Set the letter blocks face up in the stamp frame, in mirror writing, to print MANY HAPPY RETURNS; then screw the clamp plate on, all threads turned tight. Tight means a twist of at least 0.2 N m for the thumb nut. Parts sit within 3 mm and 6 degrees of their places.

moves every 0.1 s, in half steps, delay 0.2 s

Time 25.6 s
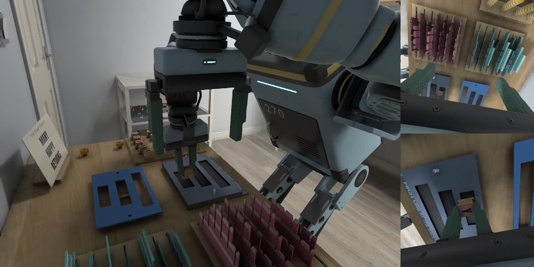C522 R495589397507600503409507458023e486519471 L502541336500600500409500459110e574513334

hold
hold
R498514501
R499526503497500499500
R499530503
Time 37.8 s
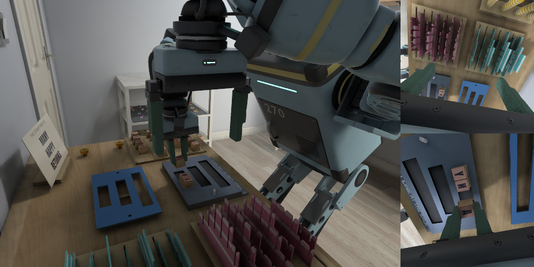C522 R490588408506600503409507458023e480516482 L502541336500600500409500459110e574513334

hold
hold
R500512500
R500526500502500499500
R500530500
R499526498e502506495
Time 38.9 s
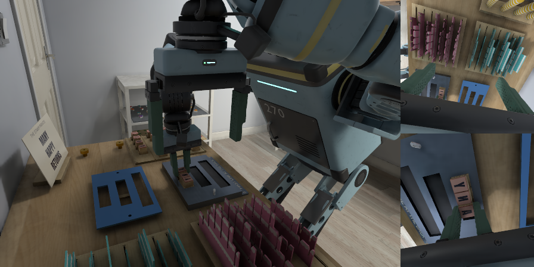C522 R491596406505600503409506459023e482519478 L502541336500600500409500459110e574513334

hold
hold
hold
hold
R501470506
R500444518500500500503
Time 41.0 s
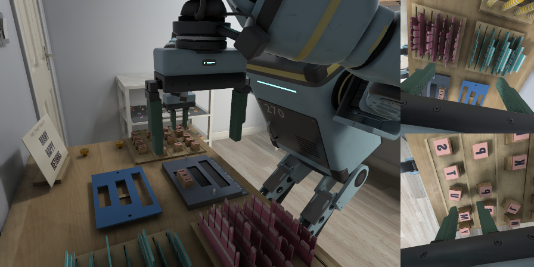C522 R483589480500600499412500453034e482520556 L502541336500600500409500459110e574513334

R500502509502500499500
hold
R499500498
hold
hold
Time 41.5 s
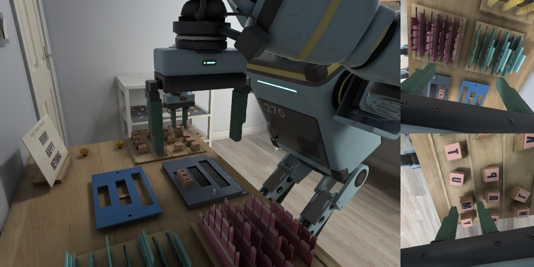C522 R483591484500600500412500453034e484522560 L502541336500600500409500459110e574513334

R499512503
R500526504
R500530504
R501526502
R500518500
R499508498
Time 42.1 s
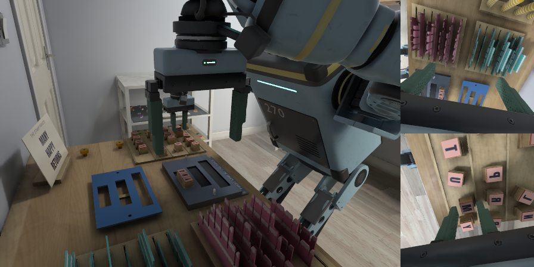C522 R483595484500600500412500453034e484524560 L502541336500600500409500459110e574513334

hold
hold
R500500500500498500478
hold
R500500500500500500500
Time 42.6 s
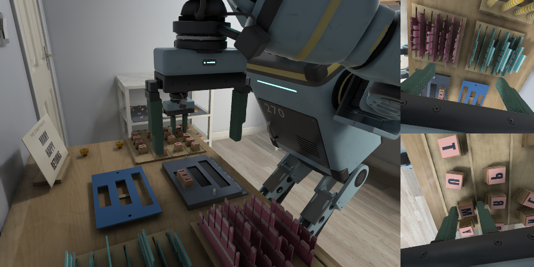C522 R483597484500600500412500452027e483525559 L502541336500600500409500459110e574513334

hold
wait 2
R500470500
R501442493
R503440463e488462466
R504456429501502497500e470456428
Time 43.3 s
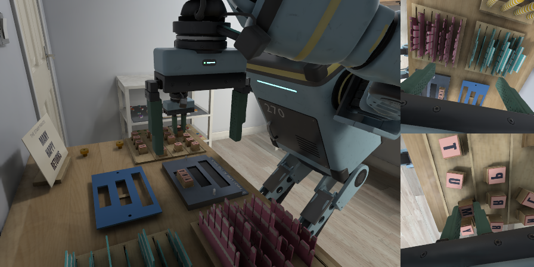C522 R483595484500600500412500452023e484525560 L502541336500600500409500459110e574513334

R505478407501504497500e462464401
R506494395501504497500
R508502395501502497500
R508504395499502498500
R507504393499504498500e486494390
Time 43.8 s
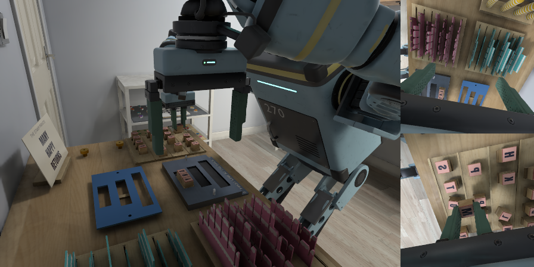C522 R484585463502600502411503454023e475515534 L502541336500600500409500459110e574513334

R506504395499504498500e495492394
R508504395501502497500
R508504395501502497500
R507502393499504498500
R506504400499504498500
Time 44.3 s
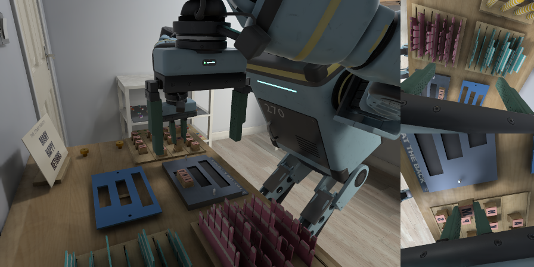C522 R486586437504600502410505456023e474514510 L502541336500600500409500459110e574513334

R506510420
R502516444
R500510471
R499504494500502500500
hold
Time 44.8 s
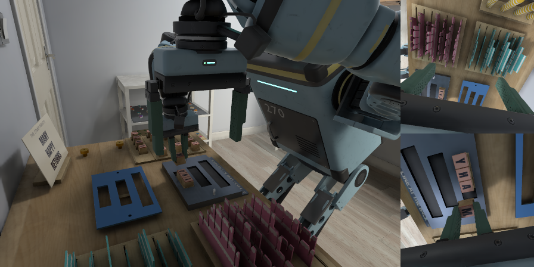C522 R489589412506600503409507458023e478520486 L502541336500600500409500459110e574513334

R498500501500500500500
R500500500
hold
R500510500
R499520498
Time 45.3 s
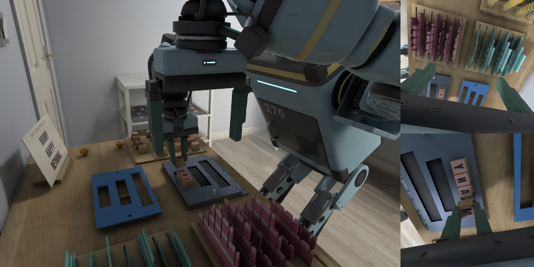C522 R489589412506600503409507459023e478520486 L502541336500600500409500459110e574513334

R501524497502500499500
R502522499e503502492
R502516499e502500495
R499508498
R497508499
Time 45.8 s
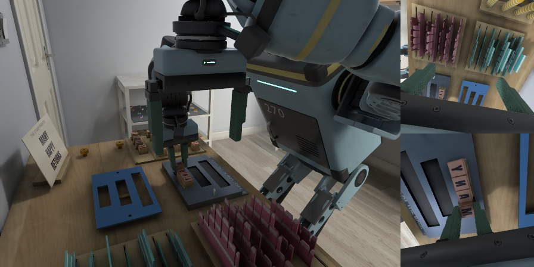C522 R489594411506600503409507459023e478521484 L502541336500600500409500459110e574513334

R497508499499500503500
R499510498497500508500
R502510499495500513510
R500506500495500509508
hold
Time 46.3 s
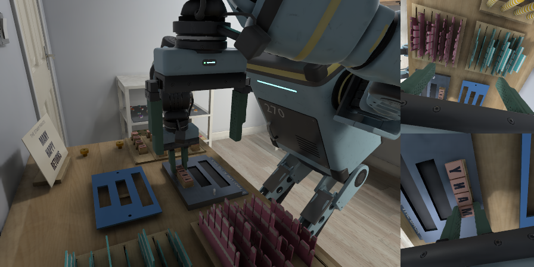C522 R488597411501600501409501459023e478521484 L502541336500600500409500459110e574513334

hold
hold
hold
R500472504
R501448515
R496454548500498500503
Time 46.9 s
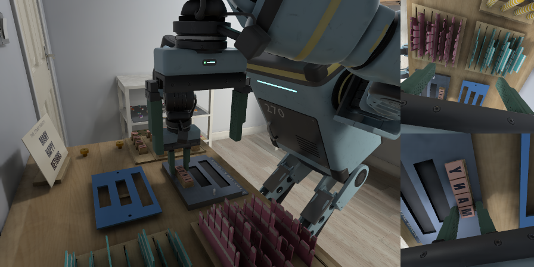C522 R488595411500600500409500459031e478520485 L502541336500600500409500459110e574513334

R494478580500496500500
R490492597500496500500
R490498602500496500500e486488597
R490500602500496500500e493488598
R491500599502496499500
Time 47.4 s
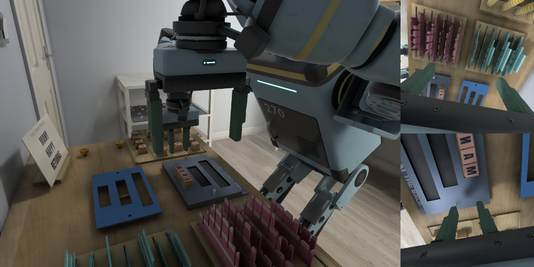C522 R487588429500600500410500457034e475515500 L502541336500600500409500459110e574513334

R491500599502496499500
R490502602502496499500
R490502602500496500500e516506605
R490500602500496500500e524510603
R492500601502496499500e530516607
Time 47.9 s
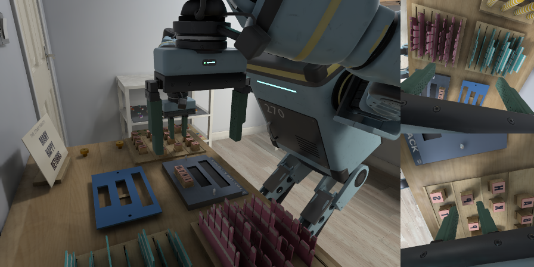C522 R484589457500600500412500453034e474515528 L502541336500600500409500459110e574513334

R492500601502496499500e539520606
R489500600502496499500e546526602
R490502597502496499500e551538600
R494508578e544546579
R496512553500498500500
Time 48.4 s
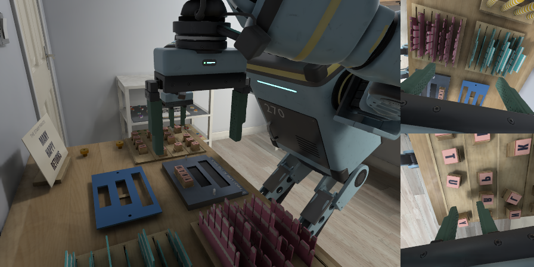C522 R481589484500600500414500450034e483520558 L502541336500600500409500459110e574513334

R497510526
R499504507
hold
hold
R498512501
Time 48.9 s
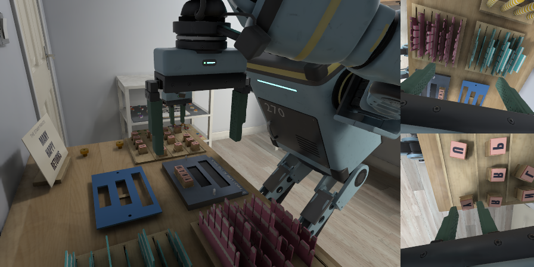C522 R480591494500600500414500449034e491527570 L502541336500600500409500459110e574513334

R499526503
R499530503
R501526502
R500518500
hold
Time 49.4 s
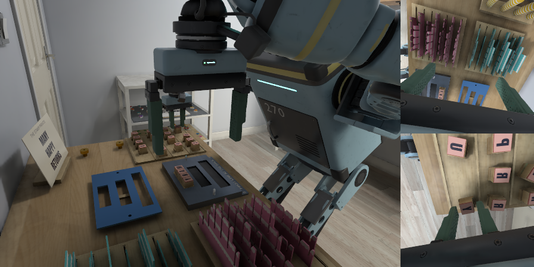C522 R480596495500600500414500449034e491529570 L502541336500600500409500459110e574513334

R500502500
R500502500500500500478
hold
hold
hold
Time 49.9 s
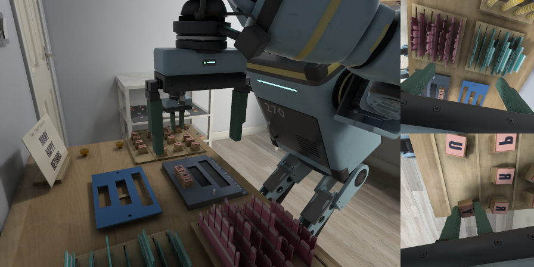C522 R480597495500600500414500449023e490530570 L502541336500600500409500459110e574513334

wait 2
R500468500
R503438492
R510438460e479462464
R519458427502502499500
R524478405503504496500
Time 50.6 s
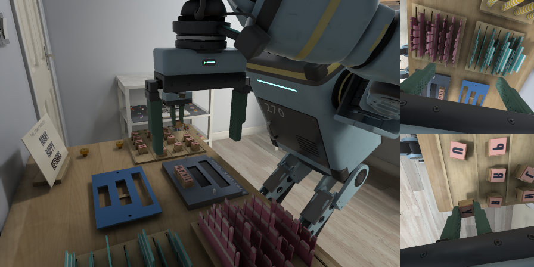C522 R481588491500600499414500449023e489525567 L502541336500600500409500459110e574513334

R527494397501504497500
R529502396499504498500e455468386
R529504396499504498500
R528502394499504498500
R528502394499504498500
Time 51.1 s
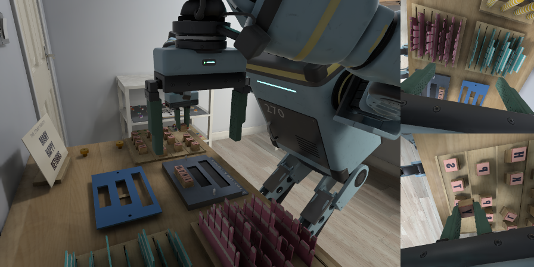C522 R488585467502600501413502452023e478517544 L502541336500600500409500459110e574513334

R528502394e489490388
R528502394499502498500e498490388
R529502396499504498500
R528502394499504498500
R528502394499504498500
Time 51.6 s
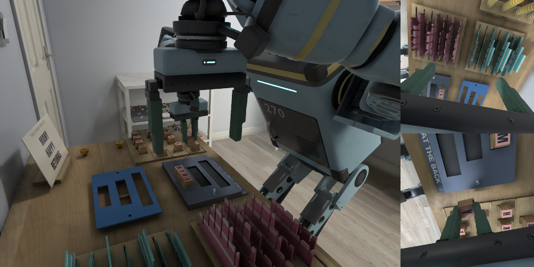C522 R497586435504600502411504455023e474514506 L502541336500600500409500459110e574513334

R529502396501504497500
R529504396e534508398
R526504400500502500500
R522508419499504498500
R516514444
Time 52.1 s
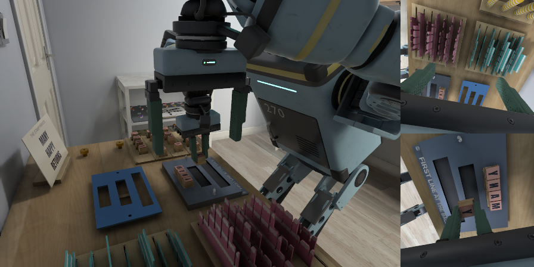C522 R504587409506600503410507457023e480517483 L502541336500600500409500459110e574513334

R506512471
hold
hold
hold
hold
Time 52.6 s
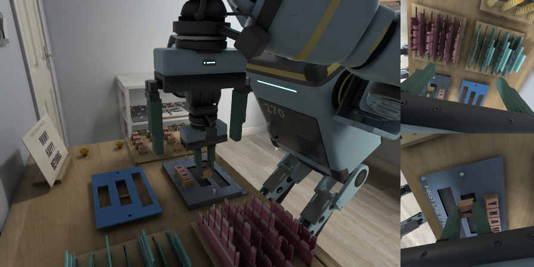C522 R507589399507600502409507459023e486520471 L502541336500600500409500459110e574513334

hold
R500514500
R500528500
R500532500
R500524500498500501500
R500516500
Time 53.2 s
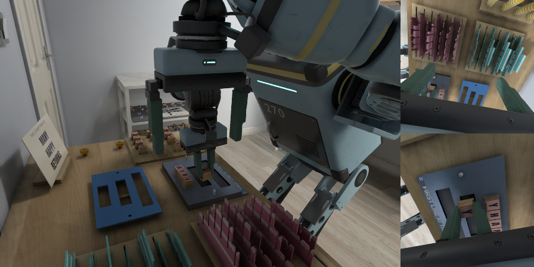C522 R507593399507600502409507459023e485523471 L502541336500600500409500459110e574513334

R497510499
R498510496497500508500
R501510497495500513510
R502506499495500509508
hold
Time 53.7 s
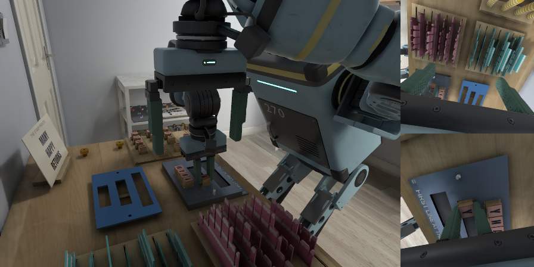C522 R507596399504600501409504459023e485524470 L502541336500600500409500459110e574513334

hold
hold
hold
R498470505
R494444516500500500503
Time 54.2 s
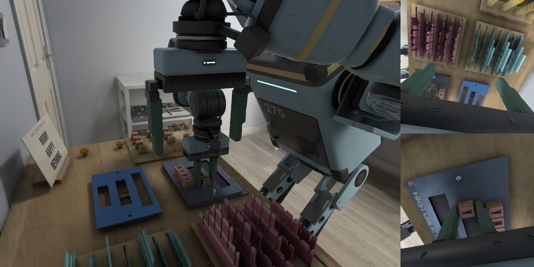C522 R507597398501600499409500459031e485523470 L502541336500600500409500459110e574513334

R481452549
R470480582e468470577
R460494598502498499500
R462498602
R462502602503498501500
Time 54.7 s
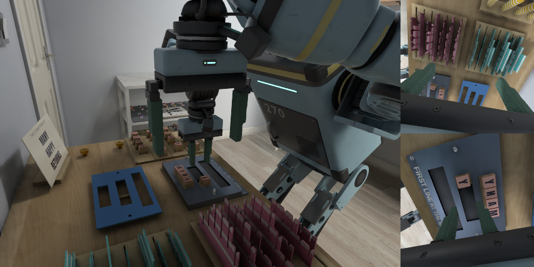C522 R502589411500600499409500459034e481516481 L502541336500600500409500459110e574513334

R463502599
R461500600500498500500
R463500599e494496605
R463502601502498499500
R464502597
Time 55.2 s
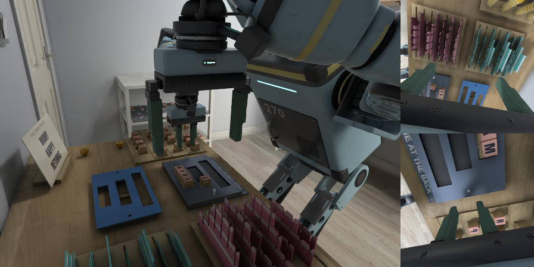C522 R491589439500600499410500457034e474515509 L502541336500600500409500459110e574513334

R470508578502498499500
R480512556
R489510529
hold
hold
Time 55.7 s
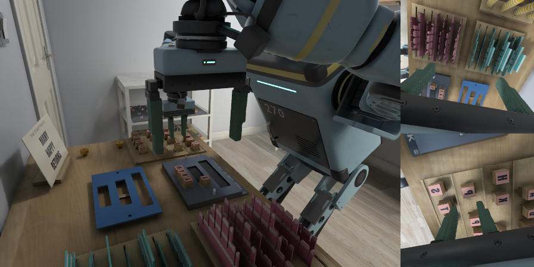C522 R483590460500600499410500456034e475517533 L502541336500600500409500459110e574513334

hold
R502502481500502500500
R505506464500504500500e494490459
R507516463501504502500e493494457
R505524473
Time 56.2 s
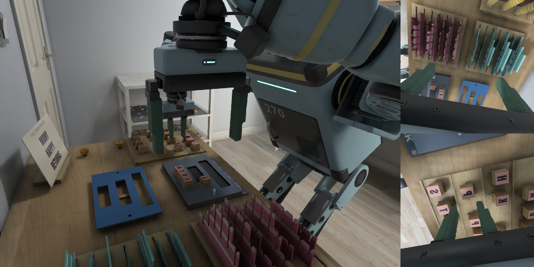C522 R484591456501600500410500457034e474517530 L502541336500600500409500459110e574513334

R501526488500502500500
R499522498
R501516502
R502508499
hold
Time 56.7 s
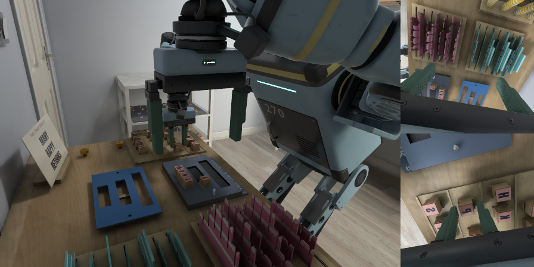C522 R484597453500600500409500458034e473519525 L502541336500600500409500459110e574513334

R500500500
R500500500500500500478
hold
R500500500
hold
